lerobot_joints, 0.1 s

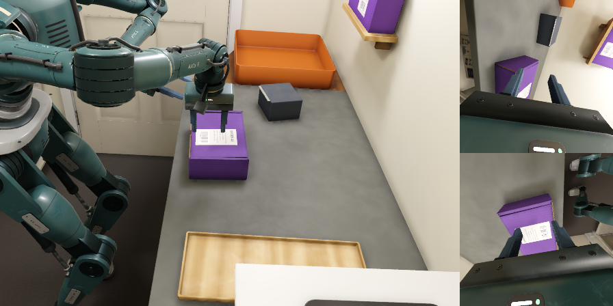R joints 102 34 -110 98 102 -67 -31, 473 -105 161, 1 16 -99, -100 -2 -2, 60. L joints 63 40 -111 139 -16 -103 14, 394 133 133, 91 4 -41, 41 2 91, 50. Torso joints 395. Base. Camera 474 -954 738, 5 79 -61, 100 -2 7
{"right_j1.pos": 101.7, "right_j2.pos": 33.8, "right_j3.pos": -109.8, "right_j4.pos": 98.1, "right_j5.pos": 102.1, "right_j6.pos": -67.3, "right_j7.pos": -31.0, "right_grip.pos": 54, "left_j1.pos": 62.9, "left_j2.pos": 40.2, "left_j3.pos": -110.7, "left_j4.pos": 138.7, "left_j5.pos": -15.7, "left_j6.pos": -102.9, "left_j7.pos": 14.4, "left_grip.pos": 46, "t1.pos": 394.6, "forward.pos": 0.0, "left.pos": 0.0, "turn_left.pos": 0.0}

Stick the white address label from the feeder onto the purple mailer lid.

{"right_j1.pos": 103.0, "right_j2.pos": 39.8, "right_j3.pos": -110.7, "right_j4.pos": 100.2, "right_j5.pos": 102.6, "right_j6.pos": -68.3, "right_j7.pos": -35.2, "right_grip.pos": 54, "left_j1.pos": 62.9, "left_j2.pos": 40.2, "left_j3.pos": -110.8, "left_j4.pos": 138.7, "left_j5.pos": -15.8, "left_j6.pos": -102.8, "left_j7.pos": 14.4, "left_grip.pos": 46, "t1.pos": 394.7, "forward.pos": -0.2, "left.pos": 0.0, "turn_left.pos": 0.0}
